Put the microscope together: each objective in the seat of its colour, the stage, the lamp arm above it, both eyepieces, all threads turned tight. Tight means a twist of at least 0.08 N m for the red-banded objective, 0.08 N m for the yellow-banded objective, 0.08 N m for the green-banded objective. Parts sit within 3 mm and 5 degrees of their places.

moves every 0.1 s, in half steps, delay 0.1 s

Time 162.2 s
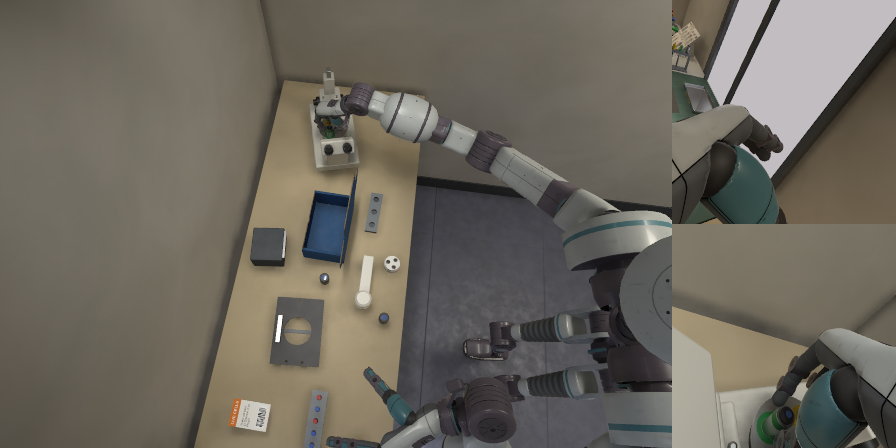C568 R490852494501600500417501555008t507537653i538575655m509556587e617809440 L506734249423546543548498588119t521514652i530370654m506370654e572795175

Rt500510500i500491499
Rt508511499i495489498
Rt509510499i494490497
Rt510506500i496494498
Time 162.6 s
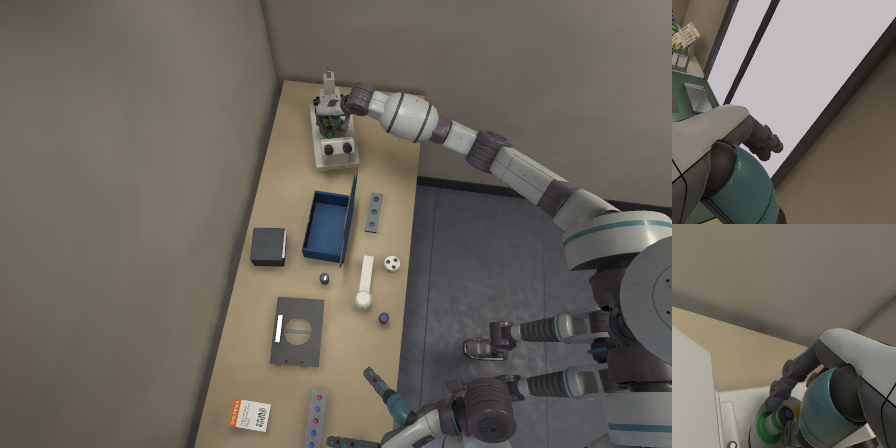C568 R490852494501600500417501555000t507544653i538567655m509556587e617809440 L506734249423546543548498588119t521514652i530370654m506370654e572795175

Rt510505499i495494497
Rt511505499i495495497
Rt512506498i494495497
Rt511506498i493494497
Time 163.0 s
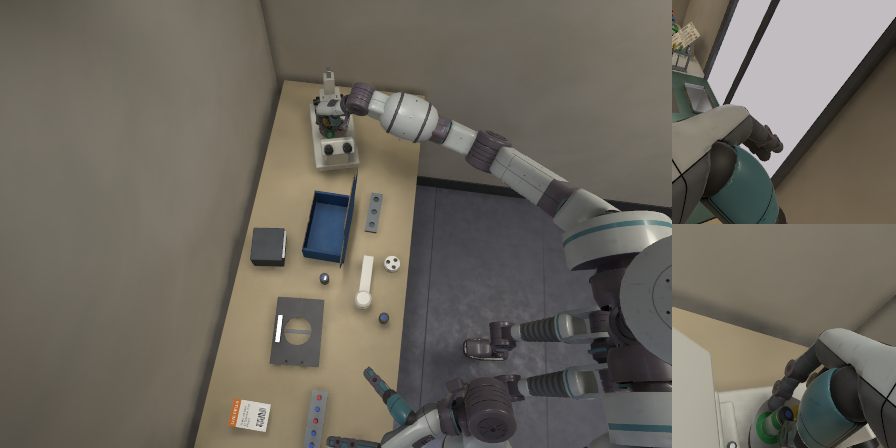C568 R490852494501600500417501555002t511541653i534571655m509556587e617809440 L506734249423547543548498588119t521514652i530370654m506370654e572795175

R500500500t512507497i493494497
Rt512508497i494492497
Rt510510497i496491497
Rt508511497
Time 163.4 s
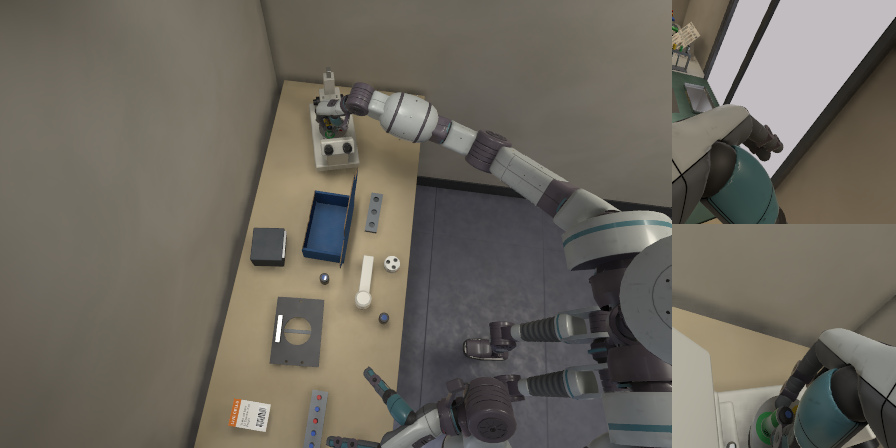C568 R490852494501600500417501555009t520536653i525575655m509556587e617809440 L506734249423547543548499588119t521514652i530370654m506370654e572795175

Rt503499500i498502500
Rt502496500i499505500
Rt500496500i500504500
Rt494498500i506502500
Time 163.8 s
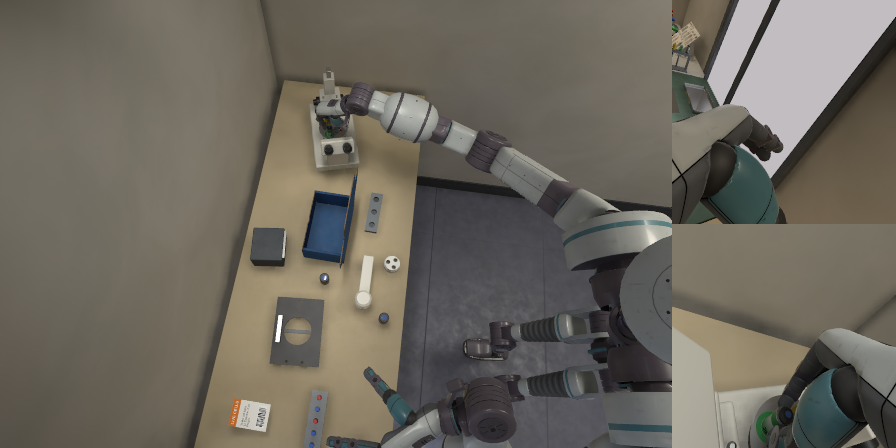C568 R490852494501600500417501555014t522533653i523579655m509556587e617809440 L506734249423546543548498588119t521514652i530370654m506370654e572795175

Rt487503500i513497500
Rt483508500i515493500
Rt488510499i511491499
Rt496510499i503491499
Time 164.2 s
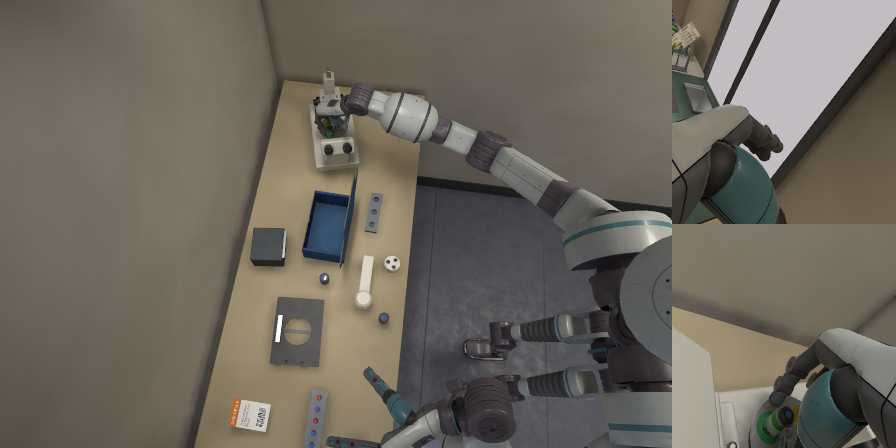C568 R490852494501600500417501555005t505539653i540573655m509556587e617809440 L506734249423546543548498588119t521514652i530370654m506370654e572795175

Rt505510499i497490498
Rt509510499i494489497
Rt510506500i495493498
Ri495494498
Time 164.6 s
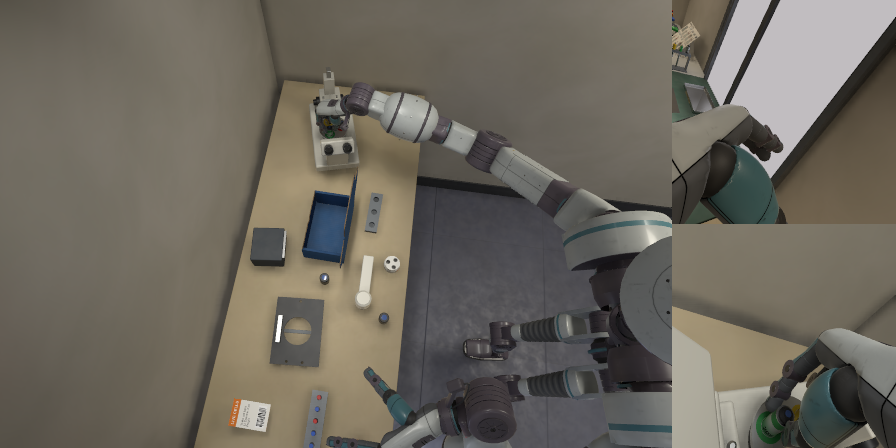C568 R490852494501600500417501555000t507544653i538567655m509556587e617809440 L506734249423546543548498588119t521514652i530370654m506370654e572795175

Rt510505499i495495497
Rt511506498i494495497
Rt511505498i493495497
Rt512506498i493494497
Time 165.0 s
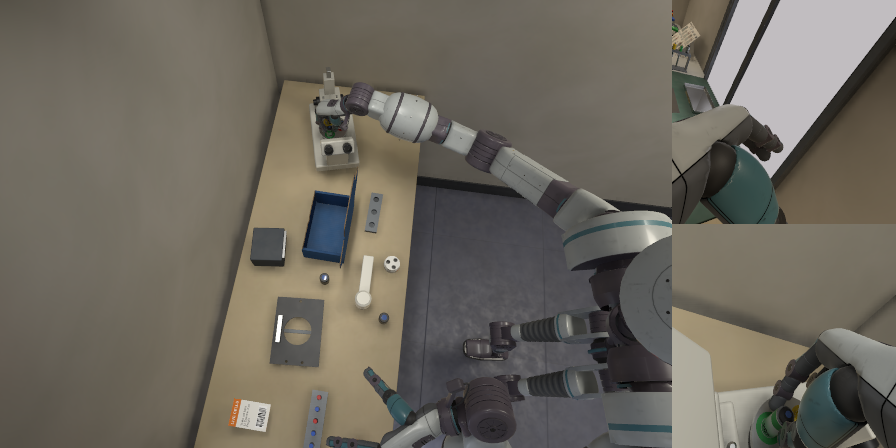C568 R490852494501600500417501555003t512540653i532572655m509556587e617808440 L506734249423547543548498588119t521514652i530370654m506370654e572795175

Rt512508498i494493497
Rt511509497i496491497
hold
Rt504499499i498501500
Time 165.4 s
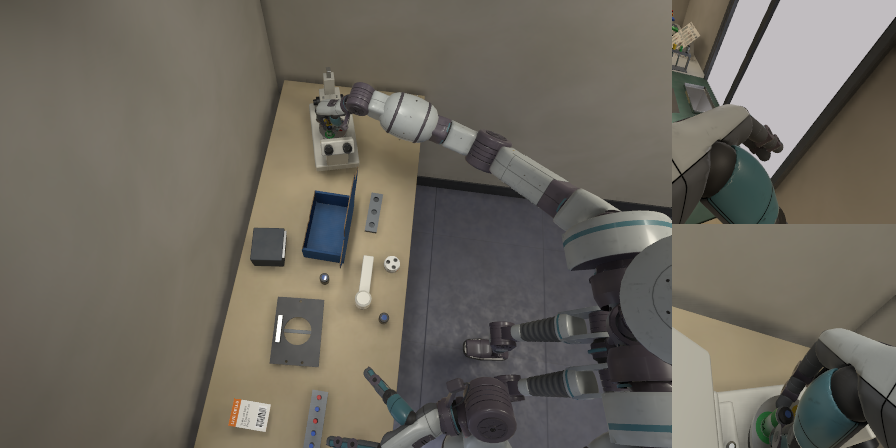C568 R490852494501600500417501555009t521536653i525575655m509556587e617808440 L506734249423546543548499588119t521514652i530370654m506370654e572795175

Rt503497500i499504500
Rt502496500i499505500
Rt496498500i503503500
Rt489501500i510499500
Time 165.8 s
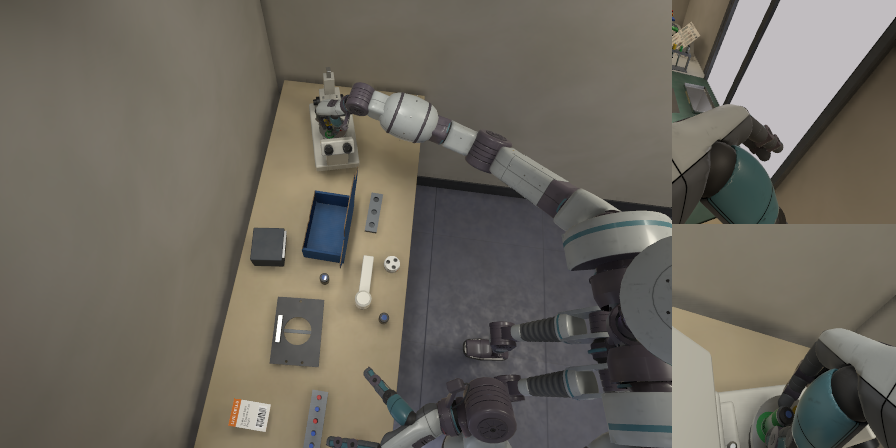C568 R490852494501600500417501555015t522533653i524580655m509556587e617809440 L506734249423546543548498588119t521514652i530370654m506370654e572795175

Rt484506500i515494500
Rt485509500i514491500
Rt493509500i507491499
Rt502510499i498490498
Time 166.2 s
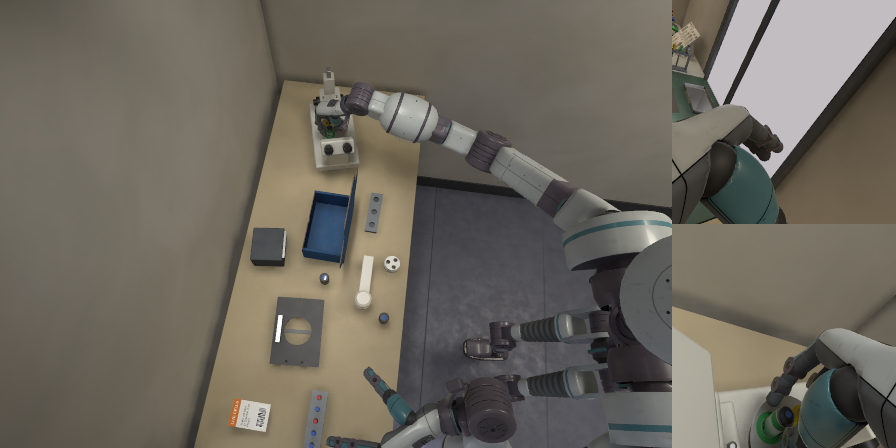C568 R490852494501600500417501555003t505541653i541571655m509556587e617809440 L506734249423546543548498588119t521514652i530370654m506370654e572795175

Rt508511499i493489497
Rt510507500
Ri495494498
Rt510506499i496495497
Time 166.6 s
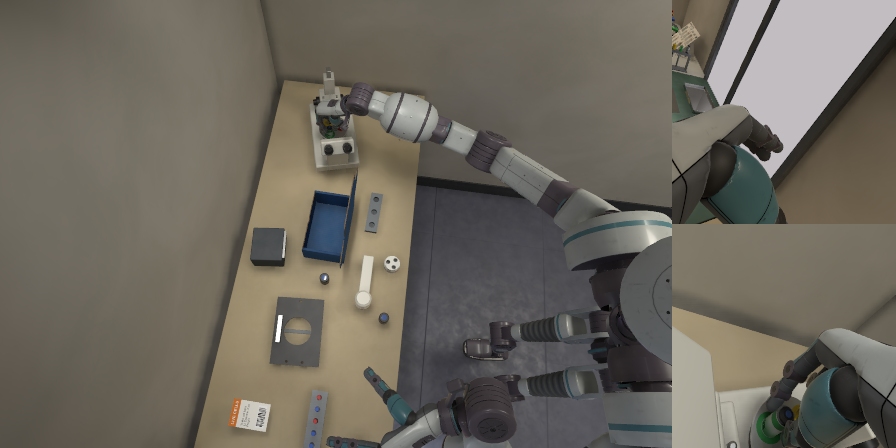C568 R490852494501600500417501555000t507543654i537568655m509556587e617808440 L506734249423546543548498588119t521514652i530370654m506370654e572795175

Rt511506498i495495497
Rt512506498i494495497
Rt512506498i493494497
Rt511507497i493493497
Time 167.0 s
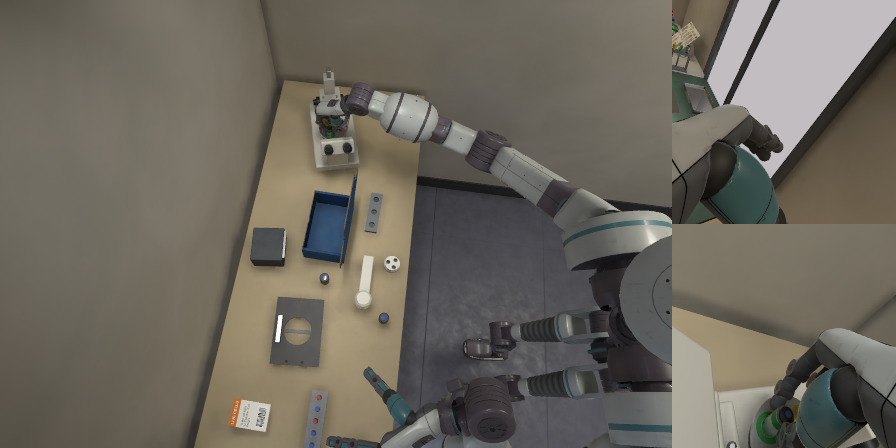C568 R490852494501600500417501555005t514539653i531573655m509556587e617809440 L506734249423547543548498588119t521514652i530370654m506370654e572795175

Rt511509497i494492497
Rt511510497
Rt508500500i497502500
Rt507498500i499504500
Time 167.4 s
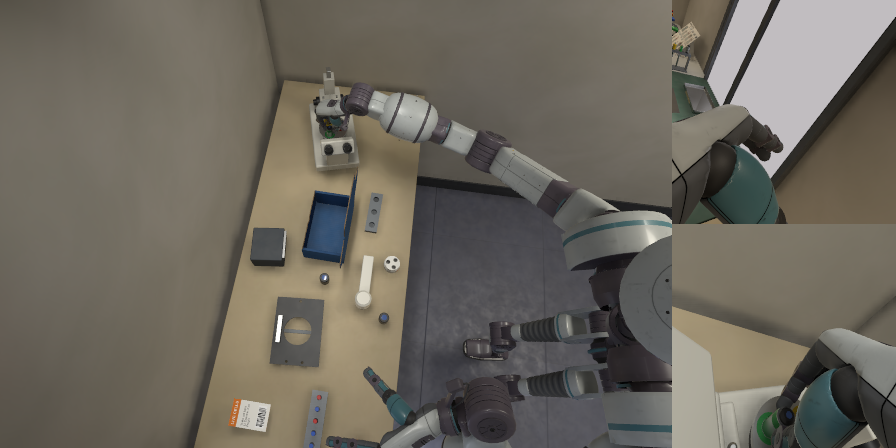C568 R489852494501600500416501555009t519536653i524575655m509556587e617809440 L506734249423547543548498588119t521514652i530370654m506370654e572795175

Rt505496500i499505500
Rt499497500i501503500
Rt491499500i507501500
Rt485504500i514496500
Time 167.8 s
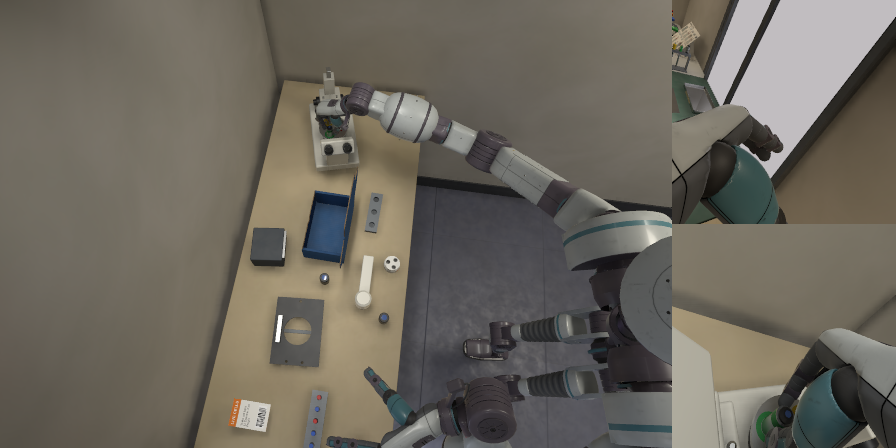C568 R490852494501600500417501555015t517533653i529579655m509556587e617808440 L506734249423546543548498588119t521514652i530370654m506370654e572795175

Rt484509500i515492500
Rt490510499i510491499
Rt498510499i501491499
Rt506510499i495490498
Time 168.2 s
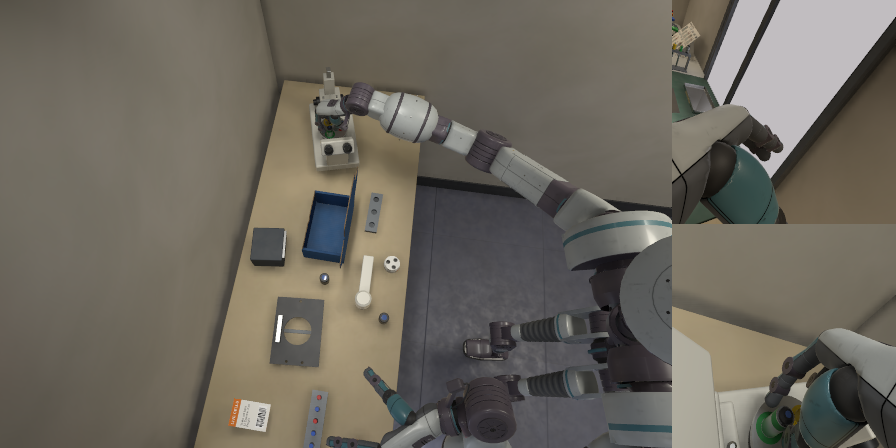C568 R490852494501600500417501555000t505542653i541570654m509556587e617808440 L506734249423546543548498588119t521514652i530370654m506370654e572795175

Rt509510499i493490497
Rt510506500i496494498
Ri496495498
Rt510504499i495495497
Rt511503499i494495497
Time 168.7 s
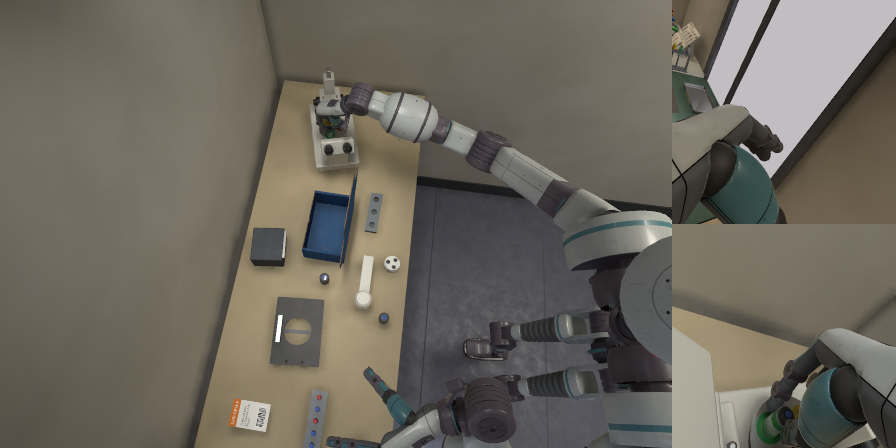C568 R490852494501600500417501555000t507544653i536568654m509556587e617809440 L506734249423546543548498588119t521514652i530370654m506370654e572795175

Rt514504498i494495497
Rt515504498i493495497
Rt515507498i493495498
Rt515509498
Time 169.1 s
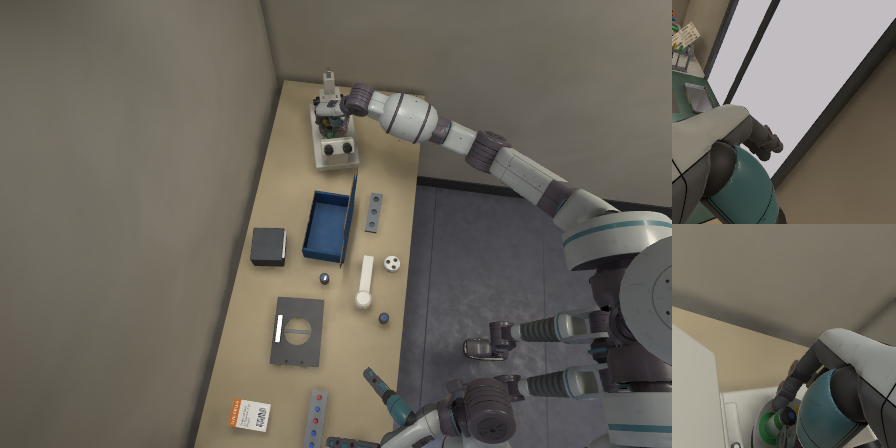C568 R489852493501600500416501555007t515537653i528573654m509556587e617809440 L506734248423546543548498588119t521514652i530370654m506370654e572795175

R503500505
Rt506509498i499493498
Rt502502499i499500499
Rt501495500i498506500
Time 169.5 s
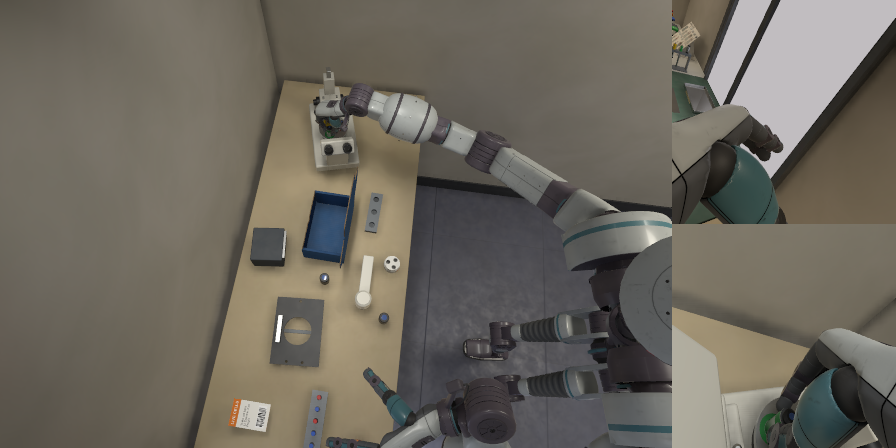C568 R489852493501600500416501555008t523537653i525574655m509556587e617809440 L506734248423546543548498588119t521514652i530370654m506370654e572795175

Ri499506500
Rt499496500i499504500
Ri500502500
Rt498499500
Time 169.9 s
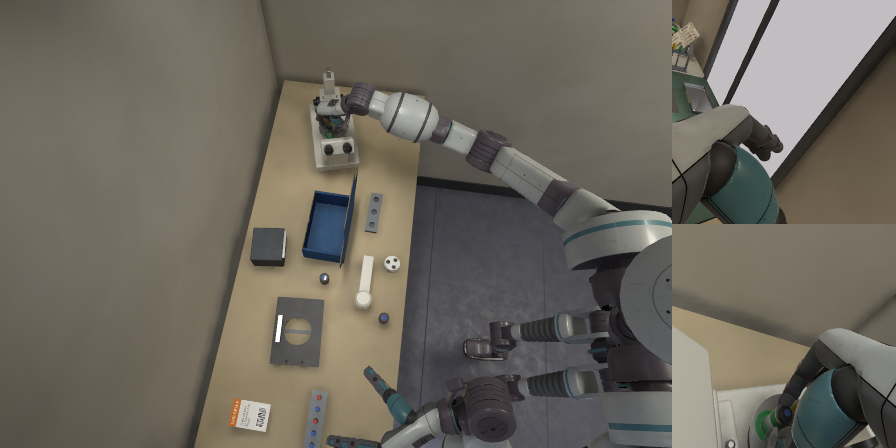C568 R490852494501600500417501555015t523532653i523580655m509556587e617809440 L506734249423546543548499588119t521514652i530370654m506370654e571795176

Rt500501500
Rt500501500i500501500m500500502
Rt499502500i499502500m500500503
hold
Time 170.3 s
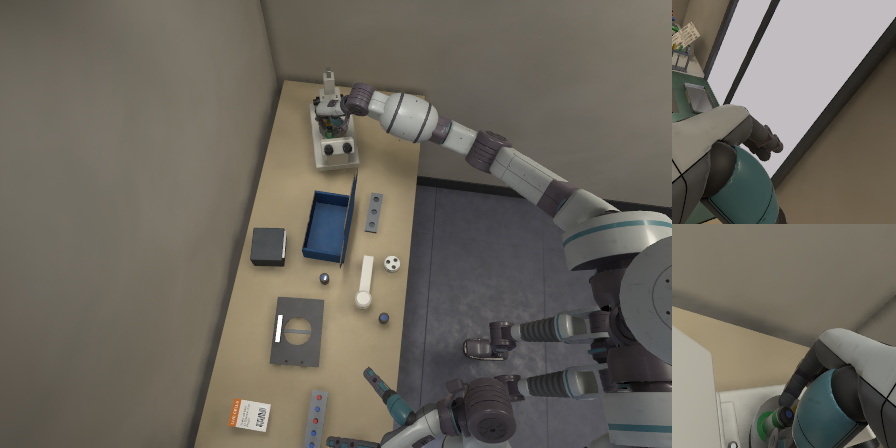C568 R490852494501600500417501555015t522533653i523581655m509556589e617809440 L506734249423546543548498588119t521514652i530370654m506370654e572795175

R500500500500502500500i500498500m499498504
Rt499504500i500496500
R500500500500502500500
R500500500500504500500t500504500i501496500m500500501
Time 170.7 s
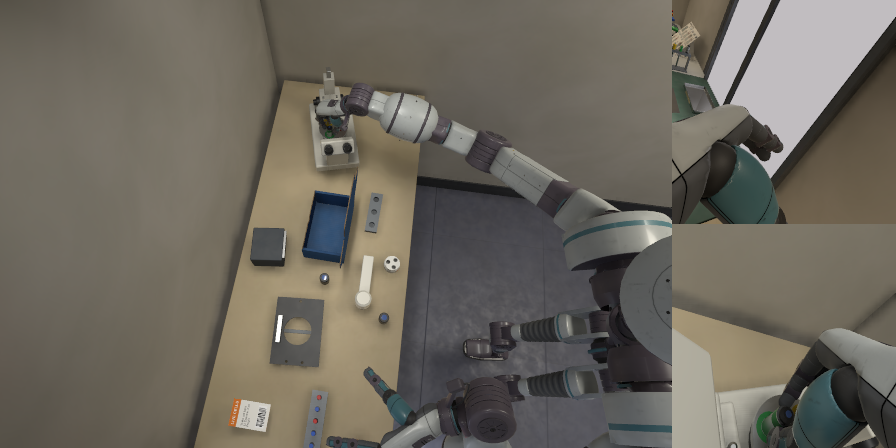C568 R490852494501600500417501556010t521535653i523579655m508554592e617809440 L506734249423546543548498588119t521514652i530370654m506370654e572795175

Rt500498500i500496500
R500502500500504500500i500498500
R500502500500506500500t501507498i501495498m500500499
R500502500500512500500t501517496i502486495m500500496
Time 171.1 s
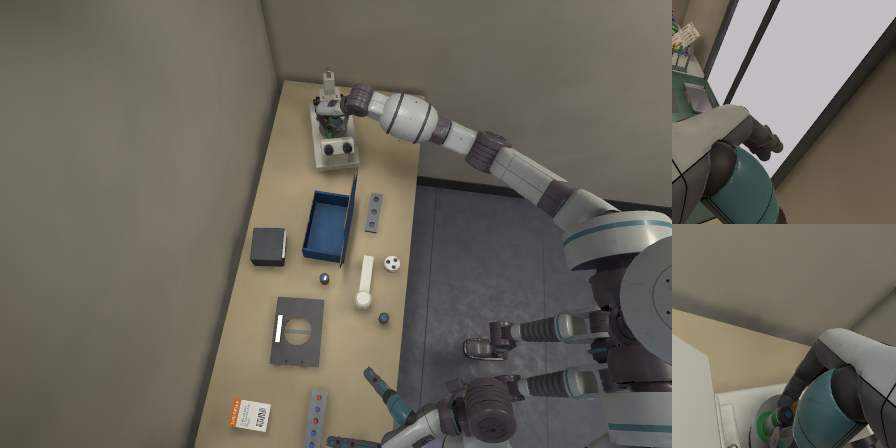C568 R490852494501600500419501559010t521535653i524576655m508554593e617809439 L506734249423546543548498588119t521514652i530370654m506370654e572795175

R500500500500516500500t502521495i503482494
R498498499502520501500m500500496
R500500500503520499500i503482494m500500496
R500500500501520498500t504520494i503481493m500500496
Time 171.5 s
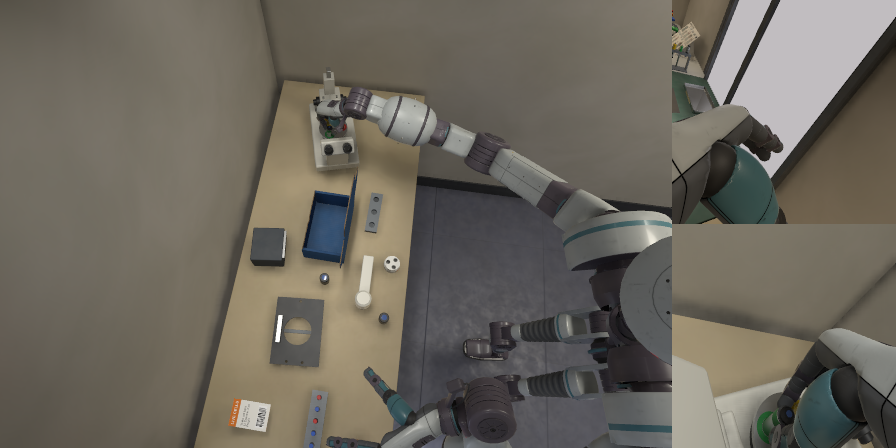C568 R490852494501600501428500569007t519537653i524575654m508554587e616810438 L506734249423546543548498588119t521514652i530370654m506370654e572795175

R499500502500520500500t505521494i503480493m500500496
R499500502500522500500t506522493m500500496
R500500500500520500500m500500496
Rm500500496
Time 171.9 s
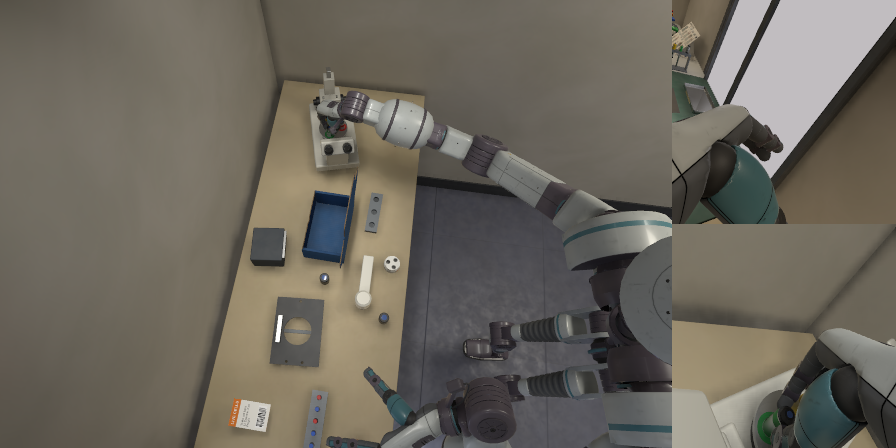C568 R489852494501600500438500579007t517538653i524575654m508554582e614811437 L506734249423547543548498588119t521514652i530370654m506370654e572795175

hold
Rt509522493m500501498
hold
Rt507515497i502487496
R502500501500498500500t501503499i500497499m500499500
R502500501500494500500t500499500i500501500m500499501
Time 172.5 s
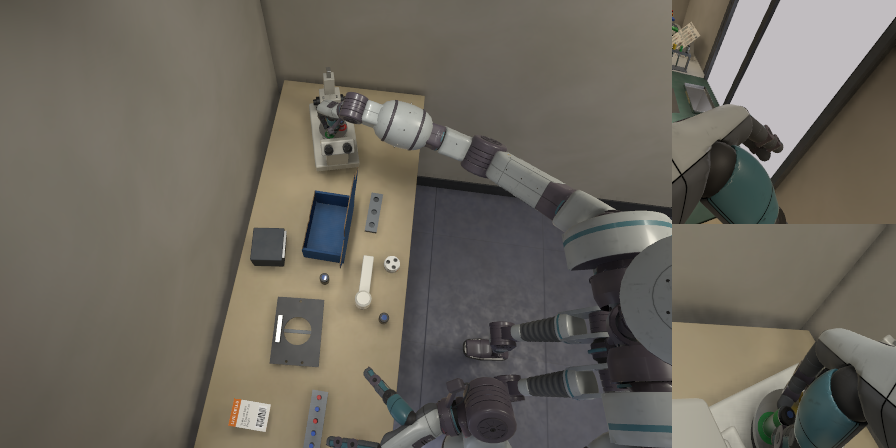C568 R489852494501600501439500579008t517537653i525575654m508555579e614811437 L506734249423546543548498588119t521514652i530370654m506370654e572795175

R502500501500494500500
R500500500500494500500
R500500500t500499500i500501500
R500496500t500496500i499503500
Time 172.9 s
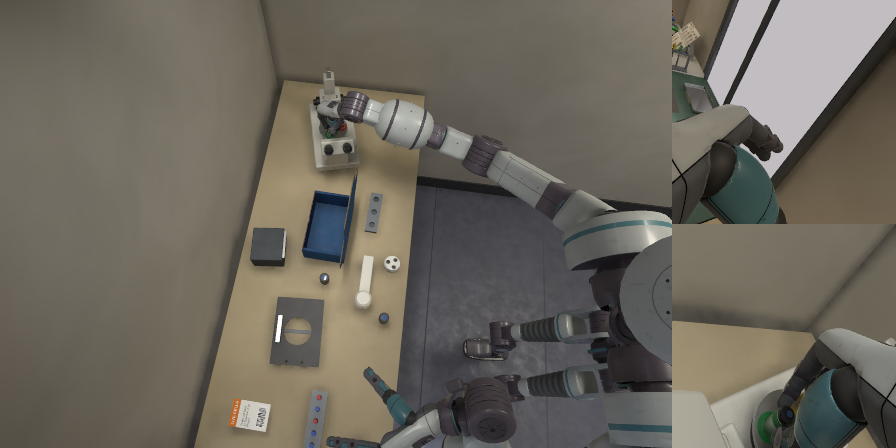C568 R490852494501600501435500576010t517536653i524577655m509554580e615811437 L506734249423546543548498588119t521514652i530370654m506370654e572795175

R500482500t502494500i499508500m500500505
R500464500t503495500i498507500m500500507
R500448500t503498500m500500508
R500438500t502500500m500500507
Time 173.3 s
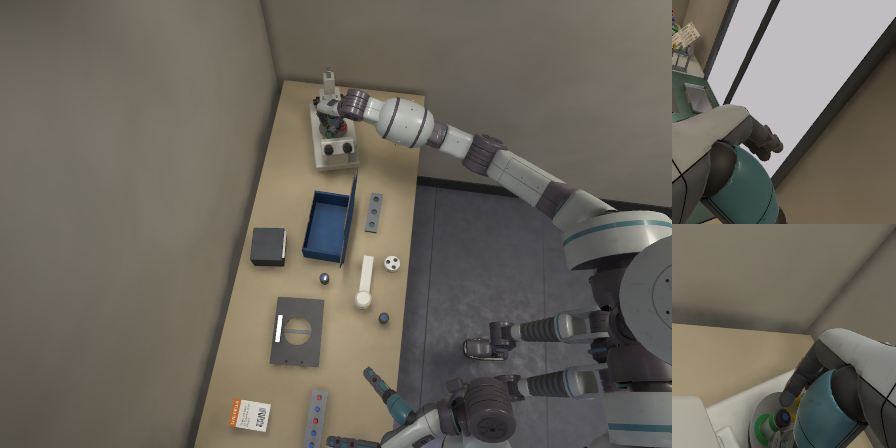C568 R490847494501600501435500576019t519530653i523585655m509554585e614809438 L506734249423546543548499588119t521514652i530370654m506370654e572795175

R500436500m500500506
R500442500m500500503
R501456498m500500502
R500468500t501500500
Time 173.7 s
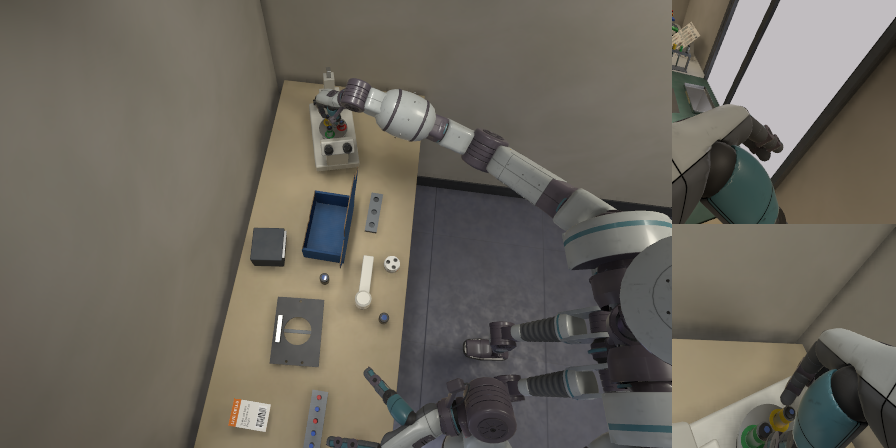C568 R490835494501600501436500576019t520530653i522586655m509554592e613805440 L506734249423546543548498588119t521514652i530370654m506370654e572795175

R500484500
hold
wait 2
Rt500498501i500504501m500501502
Rt500487503i502514503m499500516
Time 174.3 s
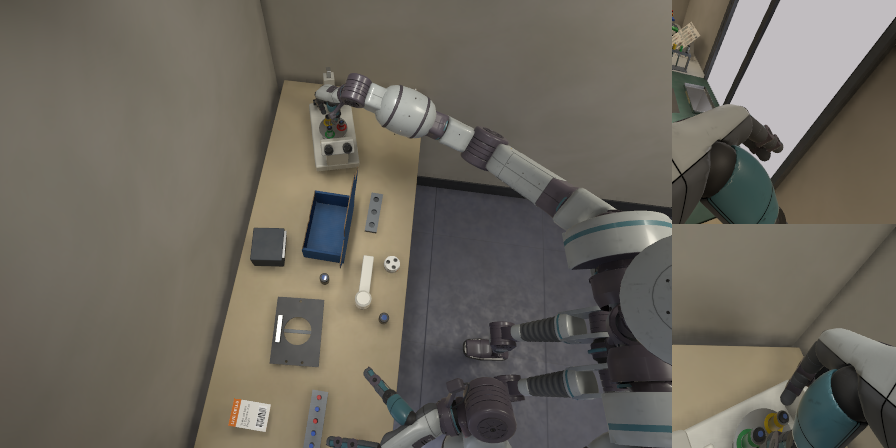C568 R490832494501600501436500576019t521530653i522586655m509554593e613804440 L506734249423546543548498588119t521514652i530370654m506370654e572795175

Rt500473502i505529502m498518544
Rt500465499i509535498m498554556
Rt501470496i507528496m501572540
Ri506515497m502548517
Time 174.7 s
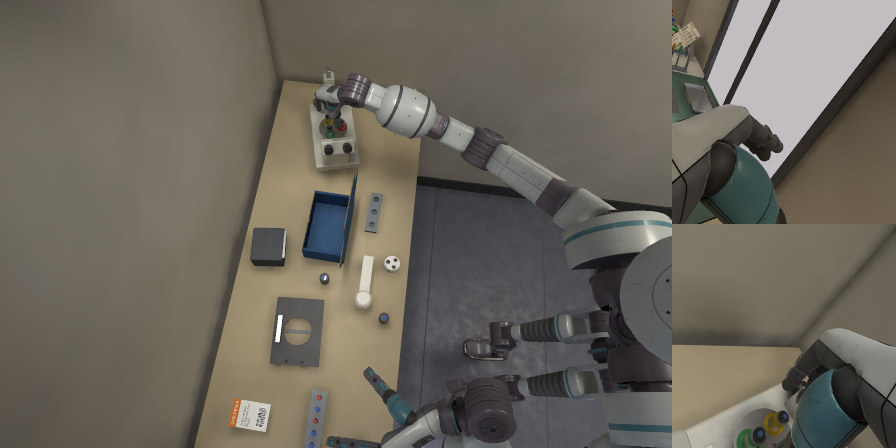C568 R490832494501600501436500576085t521499655i529620656m506588648e613804440 L506734249423546543548498588119t521514652i530370654m506370654e572795175

Rt500492498m502527501
Rm501511499
hold
hold
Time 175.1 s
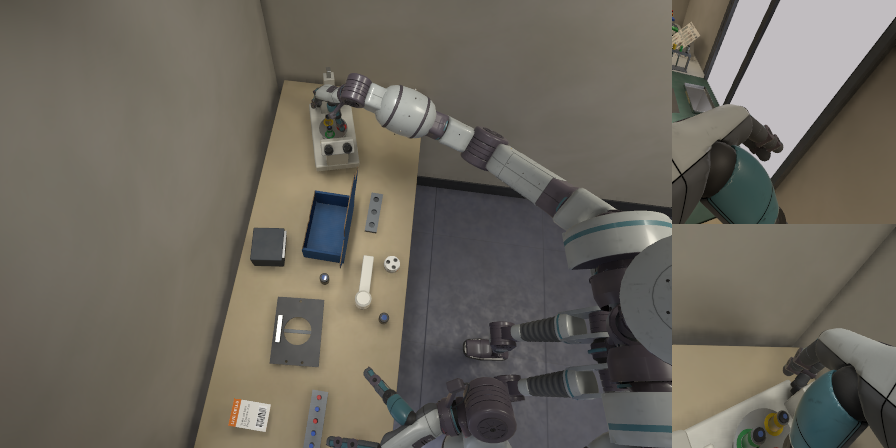C568 R490832494501600501436500576119t521486652i533630654m509629654e613804440 L506734249423546543548498588119t521514652i530370654m506370654e572795175

hold
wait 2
R503492499498502506500t500505501i500497501m500499500
R503482497496506513500t500508501i500494501m500495500
R510468491493512521500t500510501i500491501m500492500
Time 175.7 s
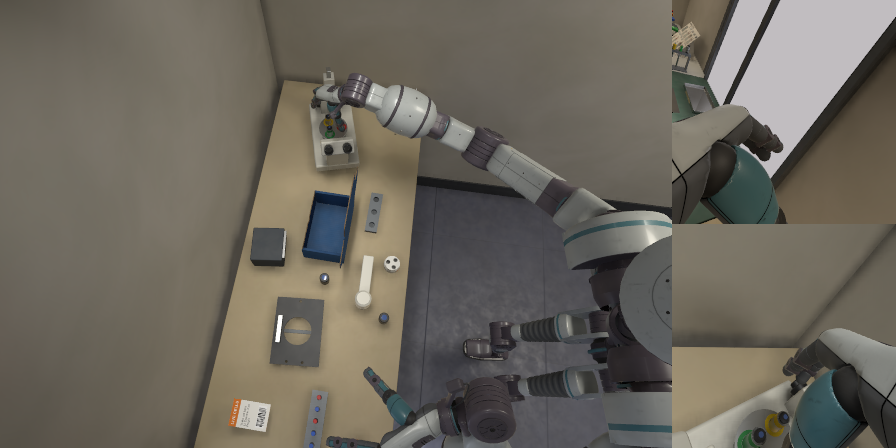C568 R490830493497600499437498578116t521491653i533626655m509629654e615805440 L506734249423547543548498588119t521514652i530370654m506370654e572795175

R515456480489514526500t500510500i500490500m500490500e546516514
R523444463485516531500t500511500i500490499m500489500
R527436446485516533500t500511500i500490499m500489500
R531436428483514530500t500511500i500490500m500489500
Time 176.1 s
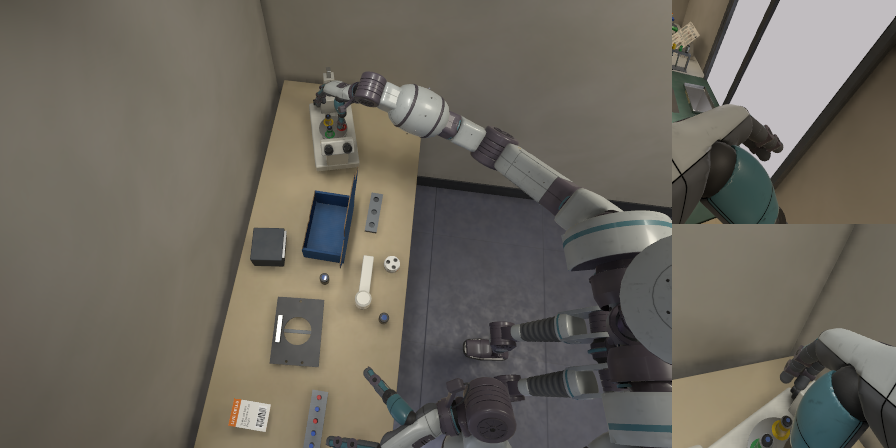C568 R493819486475597493447493584088t521505653i533612654m509615654e625810443 L506734249423546543548498588119t521514652i530370654m506370654e572795175

R533434416485512526500t500511500i501490500m500489500
R533438408484510522500t500511500i500490500m500489500
R532440405485508520500t500511500i500490500m500489500
R530444405488506517500t500509500i500489500m500490500
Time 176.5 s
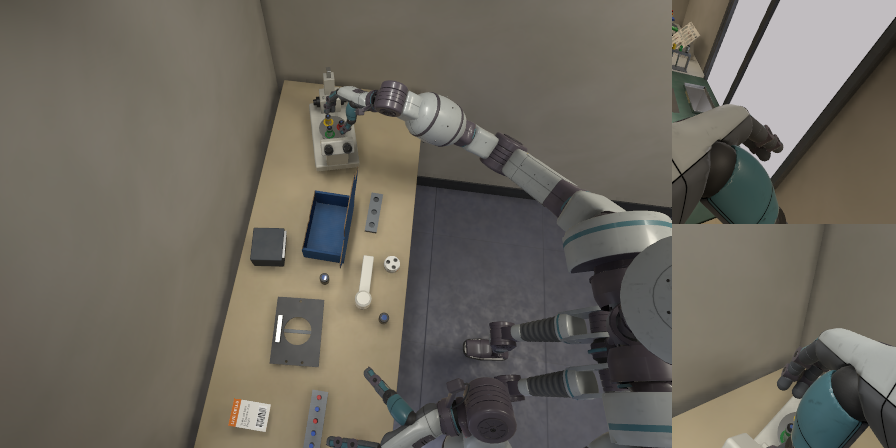C568 R498806468457589486455492589061t521518653i533599654m509601654e633818441 L506734249423546543548498588119t521514652i530370654m506370654e572795175

R529446402489506515500t500508500i500490500m500490500
R528450400489504513500t500501500i500495500m500495500e499524483
R528452398490502511500t500502500i500497500m500496500
R527454395490502509500t500499500i500499500m501500500
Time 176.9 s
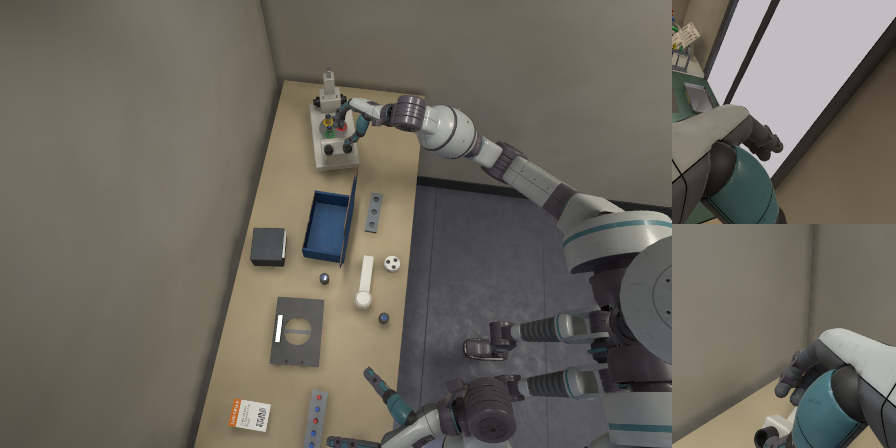C568 R504795447447583482459494591047t521524653i533590654m509592654e634824437 L506734249423547543548498588119t521514652i530370654m506370654e572795175

R523454394490500509500t501508499i500496499m500496499
R520458393492500510500t500502500i500499500m500498500
R518460392493498508500t500505499i500498500m500497500
R515466389493496508500t499498501i500502501m500500501e465510478
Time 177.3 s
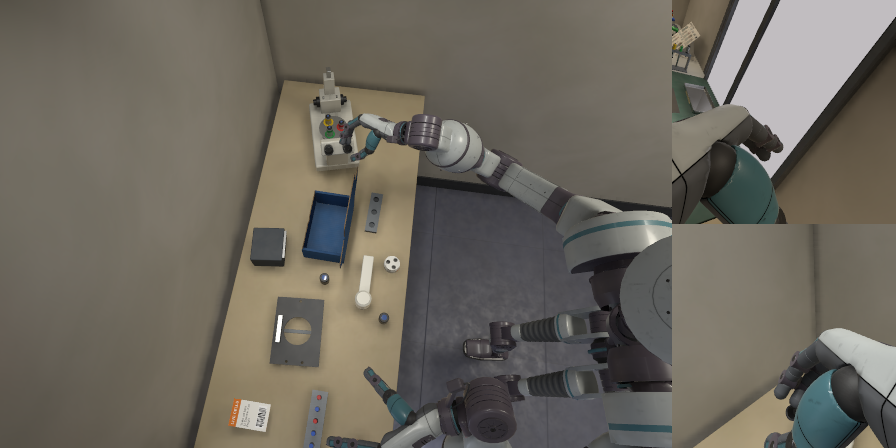C568 R508786426440577479461495592040t522528653i533588654m509589654e629828432 L506734249423547543548498588119t521514652i530370654m506370654e572795175

R511468387496496507500
R505474386496494505500
R499478386498492506500
R490488385499490504500
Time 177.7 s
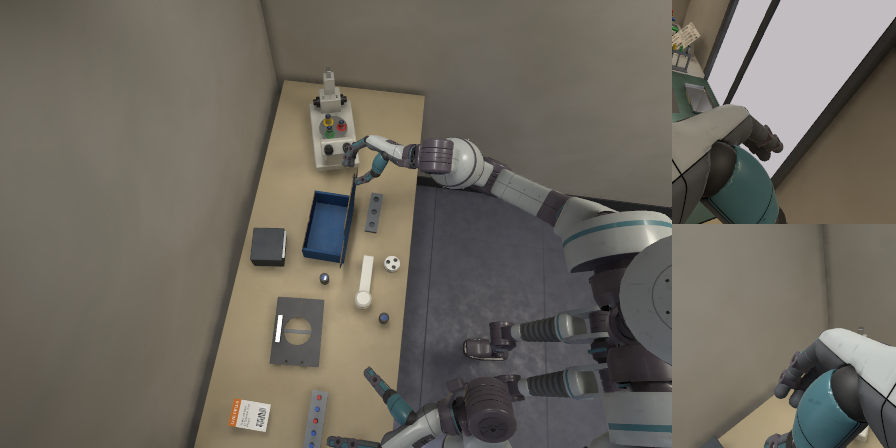C568 R509780402437574475458495591043t521526654i533590655m509589655e620830426 L506734249422546543548499588119t521514652i530370654m506370654e571795176

R484498385502488501500e447502463
R475508386504486499500e446498465
R465516391507484498500e447498463
R457528397508484494500e446500459
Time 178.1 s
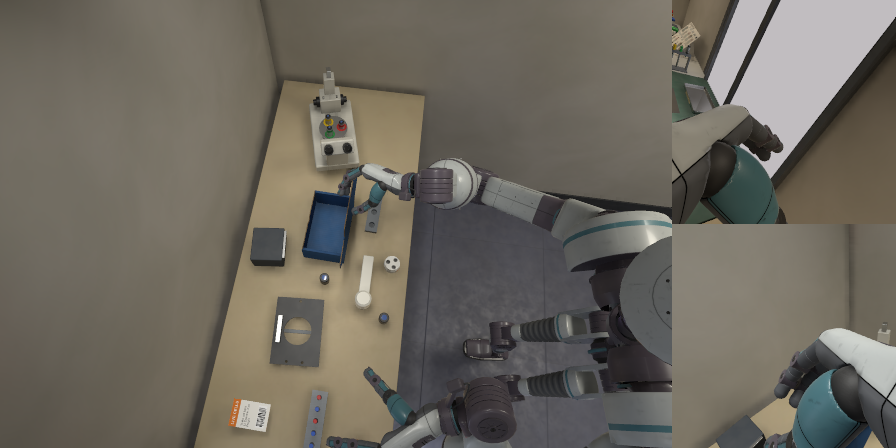C568 R505781379440575472450492586043t521526654i533590655m509589655e609830418 L506734249423547543548498588119t521514652i530370654m506370654e571795176

R449532400511482491500e448494459
R445544405513480487500e452494461
R441550412513478486500
R437554419515478486500
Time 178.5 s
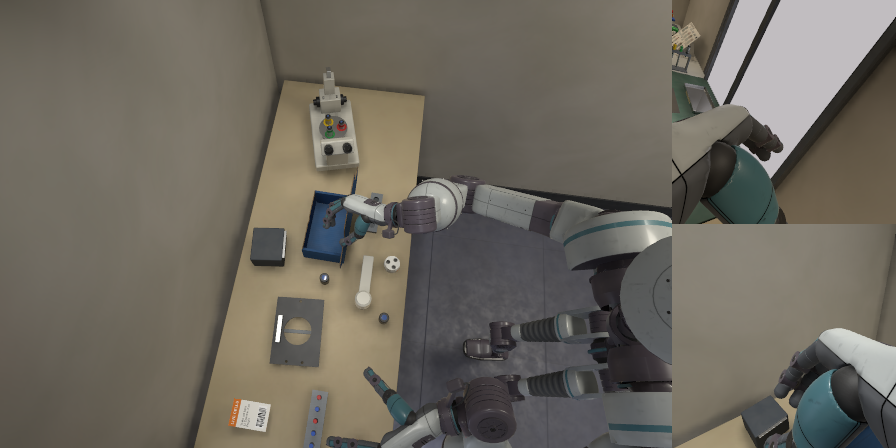C568 R494790359450582472439490578043t521526654i533590655m509589655e598828410 L506734249423547543548499588119t521514652i530370654m506370654e572795175

R431556422516478484500
R430562426515476482500
R430564428515476482500
R428566431515474480500e452480461
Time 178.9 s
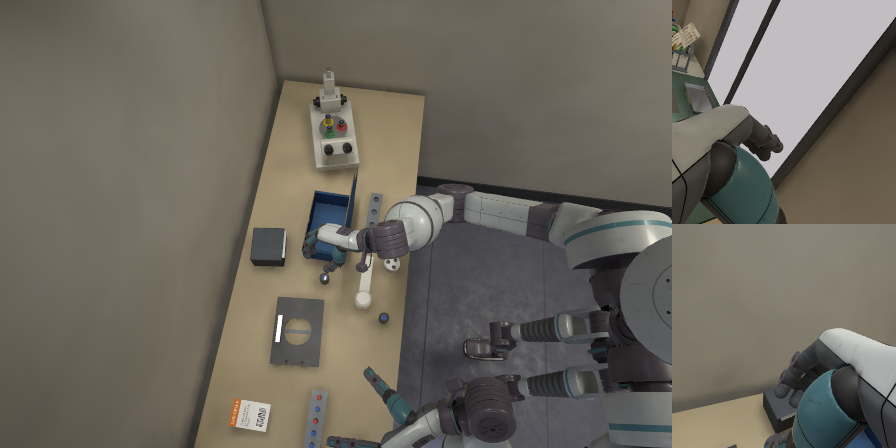C568 R481803344466590474425490566043t521526654i533590655m509589655e588826400 L506734249422547543548499588119t521514652i530370654m506370654e572795175

R430568434515474480500e451476458
R428570438514474477500e452476454
R428574440512474477500
R429576442512474477500
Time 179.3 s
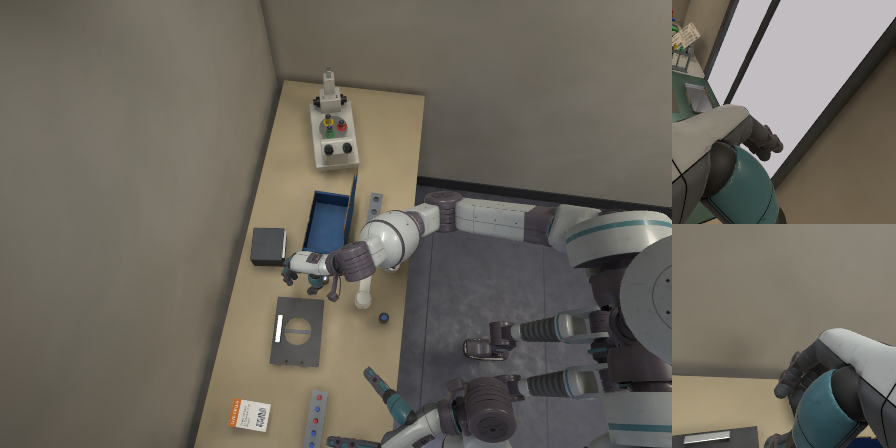C568 R467817331486597480414498550043t521526654i533590655m509589655e577821390 L506734249422547543548499588119t521514652i530370654m506370654e571795176

R432580445510472476500
R435582448508472475500
R436582453509472473500
R441584457507474473500
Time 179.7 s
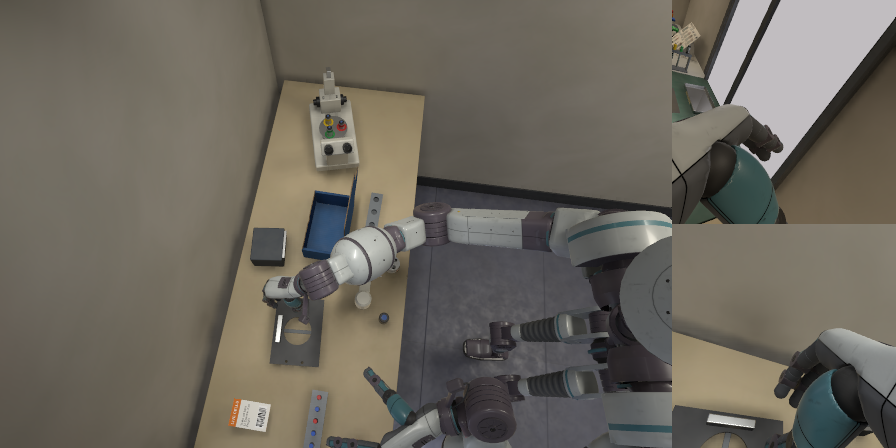C568 R455834320508599487406512533043t521526654i533590655m509589655e567814376 L506734249422547543548499588119t521514652i530370654m506370654e571795175

R447584463505474474500
R456586468505474474500
R462582475504476476500
R472570482501480479500
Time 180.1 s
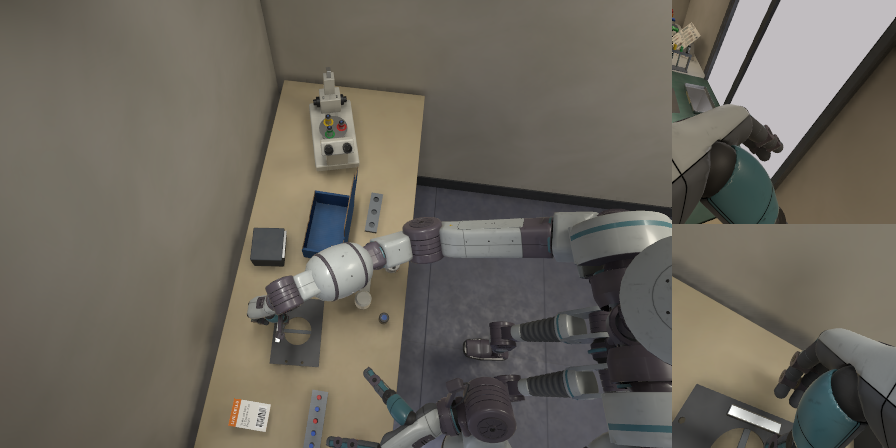C568 R446851314530595494406531516043t521526654i533590655m509589655e558805360 L506734249422547543548499588119t521514652i530370654m506370654e571795176

R482560490499484483500
R489546496499488489500
R494534498500492494500
R497518501
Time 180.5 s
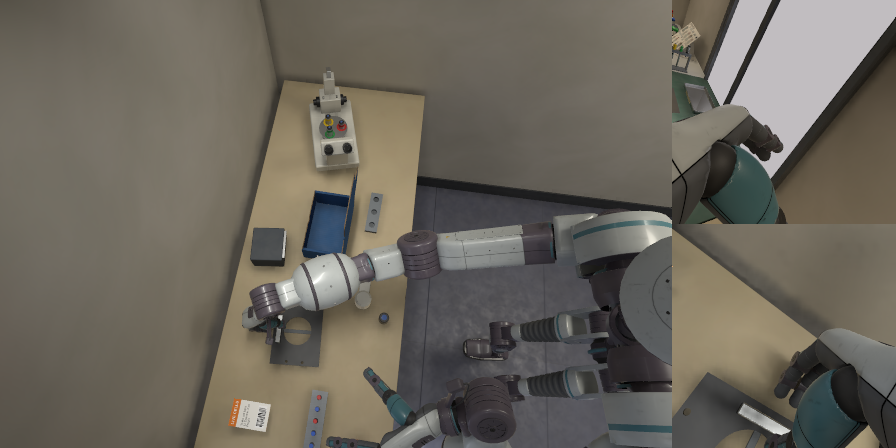C568 R444861312540591497409540507043t521526654i533590655m509589655e555798349 L506734249423547543548499588119t521514652i530370654m506370654e572795175

R499506502500500500500
R502502501500500500500
R500500500
hold
